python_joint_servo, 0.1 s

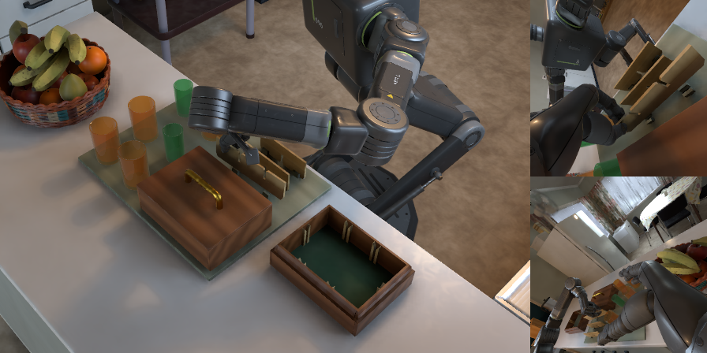R joints 75 51 -18 113 -78 64 -100, 455 -132 302, -14 97 -19, 99 14 -2, 96, tips 15 -12 123, 21 106 124, 4 106 125, -13 107 122, -28 104 102. L joints 110 50 -85 72 134 -113 -131, 490 274 83, 17 -34 -93, 94 34 5, 0, tips 15 -40 124, 23 -54 126, 7 -53 125, -10 -40 60, -21 -40 54. Torso joints 182. Base. Camera 868 1167 1039, -31 -60 -73, -90 44 2
right.servo_j([1.310, 0.882, -0.315, 1.971, -1.369, 1.109, -1.737])
right.gripper.move(0.096)
right.move_thumb(0.015, -0.012, 0.123)
right.move_index(0.021, 0.106, 0.124)
right.move_middle(0.004, 0.106, 0.125)
right.move_ring(-0.013, 0.107, 0.122)
right.move_little(-0.028, 0.104, 0.102)
left.servo_j([1.924, 0.865, -1.479, 1.260, 2.333, -1.976, -2.279])
left.gripper.move(0.000)
left.move_thumb(0.015, -0.040, 0.124)
left.move_index(0.023, -0.054, 0.126)
left.move_middle(0.007, -0.053, 0.125)
left.move_ring(-0.010, -0.040, 0.060)
left.move_little(-0.021, -0.040, 0.054)
torso.move(0.182)
base.move(0.000, 0.000, 0.000)

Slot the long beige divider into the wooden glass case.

right.servo_j([1.305, 0.882, -0.315, 1.973, -1.370, 1.107, -1.739])
left.servo_j([2.004, 0.929, -1.482, 1.282, 2.386, -1.913, -2.074])
left.move_thumb(0.017, -0.060, 0.116)
left.move_index(0.021, -0.042, 0.121)
left.move_middle(0.006, -0.044, 0.120)
left.move_ring(-0.010, -0.040, 0.058)
left.move_little(-0.021, -0.040, 0.053)
torso.move(0.183)
